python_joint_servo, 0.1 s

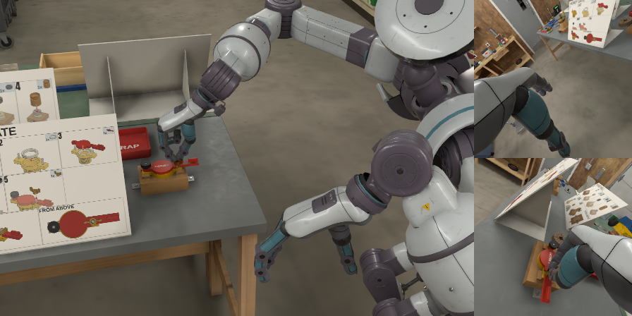R joints 133 48 -97 118 56 -72 76, 756 -114 86, 4 2 -100, 100 2 4, 0, tips 19 50 150, 25 65 152, 9 56 79. L joints 25 72 55 131 85 -102 26, 479 496 265, 0 0 -100, -100 0 0, 119, tips 21 14 152, 30 -130 154, 6 -130 154. Torso joints 287. Base. Camera 606 1170 925, -1 -83 -55, -100 1 0
right.servo_j([2.321, 0.831, -1.701, 2.051, 0.969, -1.263, 1.328])
right.gripper.move(0.000)
right.move_thumb(0.019, 0.050, 0.150)
right.move_index(0.025, 0.065, 0.152)
right.move_middle(0.009, 0.056, 0.079)
left.servo_j([0.433, 1.259, 0.964, 2.284, 1.478, -1.782, 0.457])
left.gripper.move(0.119)
left.move_thumb(0.021, 0.014, 0.152)
left.move_index(0.030, -0.130, 0.154)
left.move_middle(0.006, -0.130, 0.154)
torso.move(0.287)
base.move(0.000, 0.000, 0.000)

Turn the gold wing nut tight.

right.servo_j([2.324, 0.764, -1.708, 2.042, 0.949, -1.460, 1.583])
right.move_thumb(0.023, 0.058, 0.148)
right.move_index(0.026, 0.058, 0.149)
right.move_middle(0.009, 0.056, 0.078)
left.servo_j([0.434, 1.261, 0.964, 2.283, 1.479, -1.781, 0.458])
